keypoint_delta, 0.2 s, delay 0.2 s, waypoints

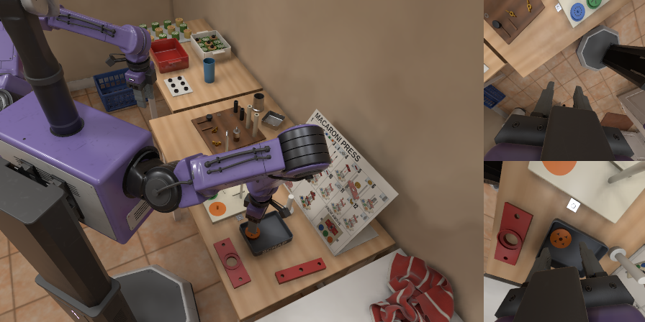R 95 972 617, 0 100 0, 42 0 91, 57. L -283 717 915, 0 100 0, -32 0 -95, 40. Base. Camera 1825, 4 74 67, 100 -5 0

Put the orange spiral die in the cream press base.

R498509495514500496486500506 L499500500502500499501500499 B500500500
